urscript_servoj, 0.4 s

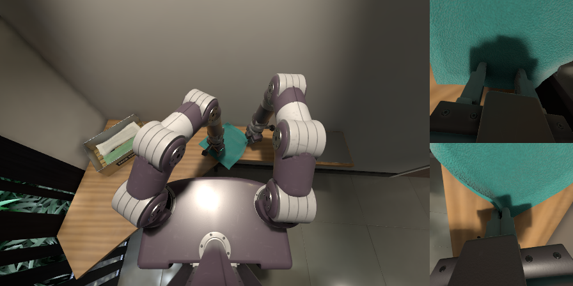R joints 3 51 29 89 -1 11 -110, 435 -208 839, 1 0 -100, 95 30 1, 4. L joints -31 51 38 79 -1 12 -17, 383 -5 816, 1 0 -100, -75 -66 -1, 49. Torso joints 806. Base. Head 0 63. Camera 6 -2 1662, 45 0 -89, 0 -100 0
servoj([0.0482, 0.8924, 0.5055, 1.5496, -0.0113, 0.1842, -1.9157]) # right
rq_move(243) # right
servoj([-0.5410, 0.8873, 0.6688, 1.3728, -0.0154, 0.2033, -0.2968]) # left
rq_move(123) # left
set_torso([0.806])
set_base([0.000, 0.000, 0.0000])
set_head([0.0025, 1.0985])

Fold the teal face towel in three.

servoj([-0.0403, 0.8910, 0.5074, 1.5493, -0.0103, 0.1855, -1.8862]) # right
rq_move(250) # right
servoj([-0.4628, 0.8570, 0.7052, 1.4243, -0.0106, 0.1447, -0.3880]) # left
rq_move(131) # left
set_base([0.000, 0.000, -0.0005])
